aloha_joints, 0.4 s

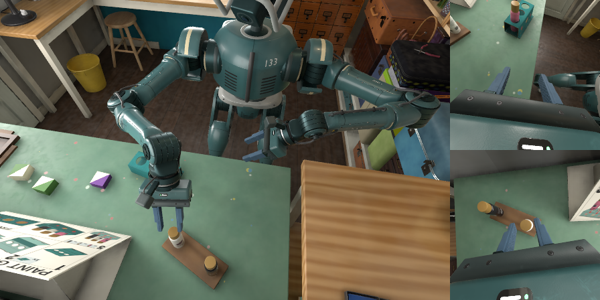R joints 85 27 -66 79 -117 87 38, 636 -135 143, 49 8 -87, 15 -99 -1, 38. L joints 100 53 -94 127 113 -43 158, 360 29 132, 3 -75 -67, -100 -3 -1, 60. Torso joints 263. Base. Camera 807 27 725, -59 -9 -81, -17 99 1
[1.741, 0.929, -1.641, 2.210, 1.973, -0.758, 2.750, 0.55, 1.487, 0.471, -1.152, 1.374, -2.051, 1.513, 0.664, 0.34, 0.263, 0.000, 0.000, 0.000]

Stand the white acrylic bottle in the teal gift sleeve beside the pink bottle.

[1.740, 0.930, -1.641, 2.211, 1.973, -0.758, 2.750, 0.55, 1.455, 0.472, -1.166, 1.374, -2.076, 1.472, 0.660, 0.34, 0.263, 0.000, 0.000, 0.000]
